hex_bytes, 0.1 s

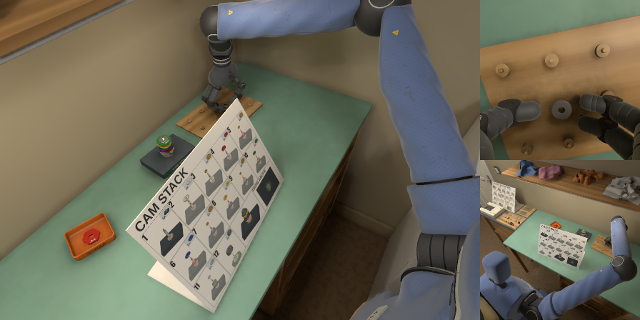R -77 715 905, 1 100 0, -78 0 -63, 47, tips 0 -36 159, 15 34 160, -15 34 160. Base. Camera 738, -3 75 66, 100 3 0

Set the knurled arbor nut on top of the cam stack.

80280280C800800800B11800800800800800800800800800800800800
